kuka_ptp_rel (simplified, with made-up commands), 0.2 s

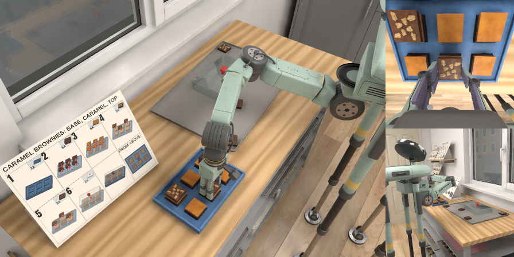R joints -9 107 -89 90 -74 91 -69, 538 447 62, 1 0 -100, -21 -98 0, 49. Torso joints 609. Base. Camera 340 1008 989, 29 -61 -74, -90 -43 0

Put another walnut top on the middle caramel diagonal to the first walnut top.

PTP_REL {A1 0.06, A2 -0.30, A3 -0.32, A4 0.34, A5 -0.31, A6 -0.40, A7 0.18}
GRIP(45.5)
